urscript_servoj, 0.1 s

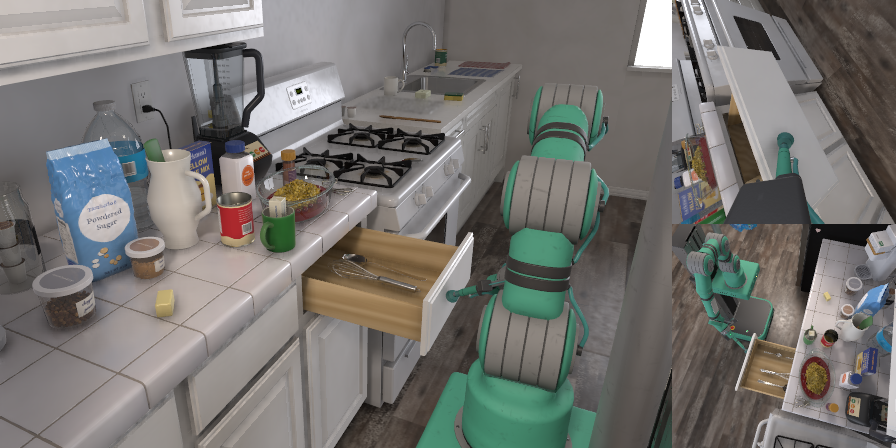R joints 87 13 48 103 94 54 -85, 301 -498 801, 72 -37 -59, -53 27 -81, 40. Torso joints 529. Camera 1 684 1553, 42 -81 -42, -89 -45 -2
servoj([1.5112, 0.2240, 0.8312, 1.7925, 1.6332, 0.9507, -1.4796])
rq_move(0)
set_torso([0.529])

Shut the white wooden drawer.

servoj([1.3950, 0.2608, 0.8263, 1.7349, 1.6802, 0.9365, -1.4509])
